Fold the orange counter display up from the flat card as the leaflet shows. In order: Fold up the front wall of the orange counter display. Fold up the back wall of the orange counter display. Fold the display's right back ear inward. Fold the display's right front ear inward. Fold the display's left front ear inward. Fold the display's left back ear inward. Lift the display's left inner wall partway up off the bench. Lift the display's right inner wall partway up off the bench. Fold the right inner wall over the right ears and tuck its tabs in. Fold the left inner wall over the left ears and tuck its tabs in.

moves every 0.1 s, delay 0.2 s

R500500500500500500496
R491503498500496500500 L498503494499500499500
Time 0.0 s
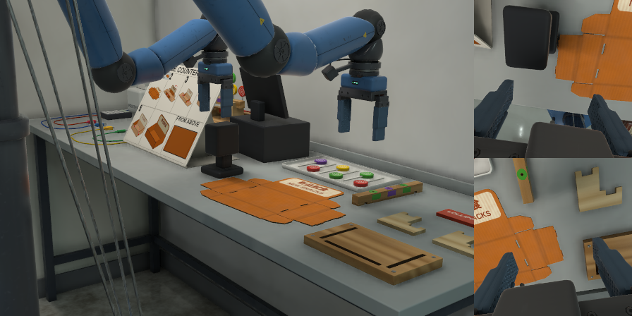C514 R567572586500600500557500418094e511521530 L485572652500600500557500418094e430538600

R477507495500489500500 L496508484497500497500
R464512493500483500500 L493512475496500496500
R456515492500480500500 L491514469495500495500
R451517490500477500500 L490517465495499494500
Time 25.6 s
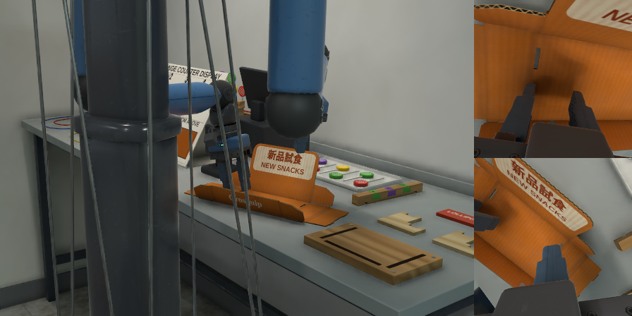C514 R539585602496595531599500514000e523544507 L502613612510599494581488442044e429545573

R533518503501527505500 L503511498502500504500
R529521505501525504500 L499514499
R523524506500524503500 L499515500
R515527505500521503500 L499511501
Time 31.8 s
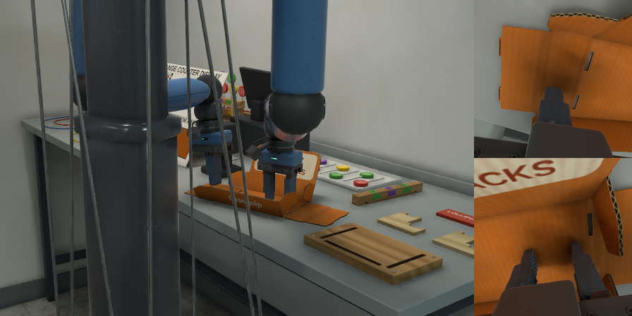C514 R524617599500600501581500442044e526545519 L482611624511599491581486442000e427544567

R500512496499500500500
hold
hold
hold
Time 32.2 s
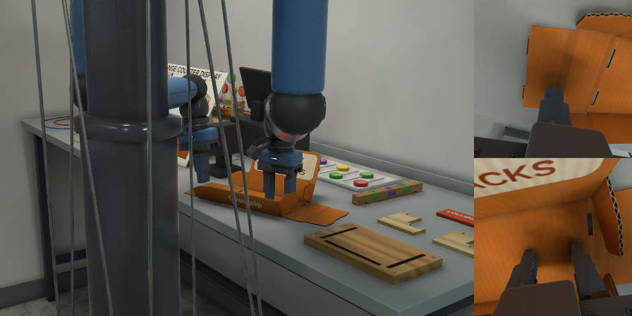C514 R524617599501600501581500442044e526545520 L479611625512599489580484442000e427544566

L502500502
L502500503
hold
hold
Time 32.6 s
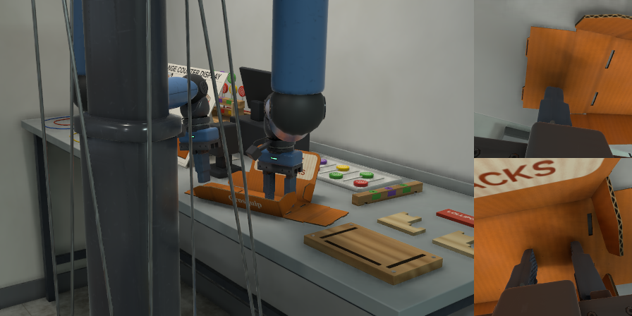C514 R524617599501600501581500442044e526545520 L479611626512599490580484442000e427544567

hold
L485502491498500498500
L471504480496500496500
L472503474498500496500
L482502470500500499500
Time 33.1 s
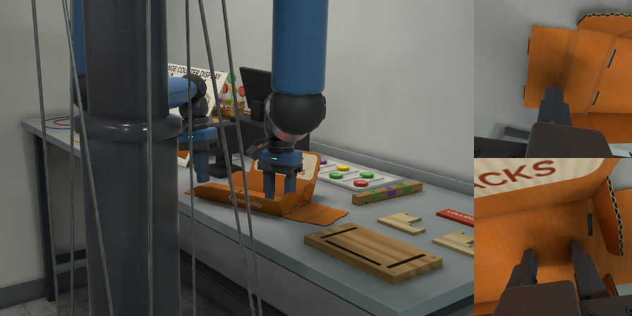C514 R524617599500600501581500442044e526545520 L474611623514598487580481442000e425543561

L498502467503500503500
L512501469505500506500
L519501490504500504500
L522501514
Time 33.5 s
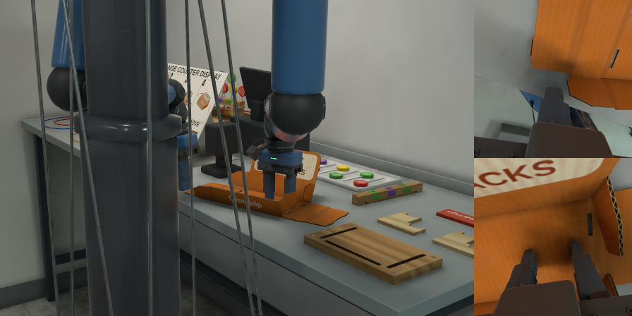C514 R524617599501600501581500442044e526545520 L469612609514599490580483442000e414540552

L530501524498499498500
L537502521496500496500
L540502506496500495500
L539502490496500494500
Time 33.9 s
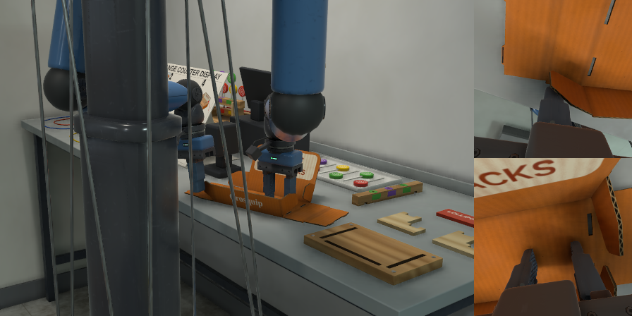C514 R524617599501600501581500442044e526545520 L480612613514599491580483442000e421543562

L530502478
L518501473
L508500481
L501500494
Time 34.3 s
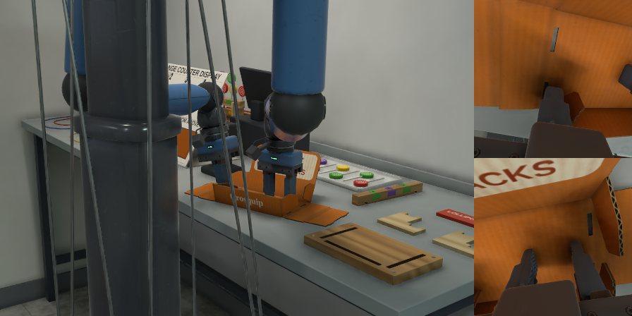C514 R524617599500600501581500442044e526545520 L495613608519597486579477443000e421544567

L490499516501500502500
L480498538503500505500
L475498548509499506500
L473498550514499507500
